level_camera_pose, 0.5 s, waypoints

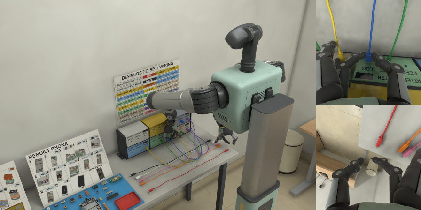R 447 1232 1609, 39 92 3, -76 30 57, 18, tips 0 -19 145, 23 103 129, 0 17 147, -23 103 129. L 47 1249 1686, -4 98 20, -85 7 -52, 9, tips 0 15 144, 23 -77 145, 0 -12 146, -23 -78 145. Base. Camera 1299, -1 50 86, 100 3 0
R612808652539592503424530557018t500500500i500500500m500500500r500500500 L512812672496598520415507448009t500500500i500500500m500500500r500500500 B500500500

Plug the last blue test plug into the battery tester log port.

L511812673496598521414507449000t500472484i500499500m500541471
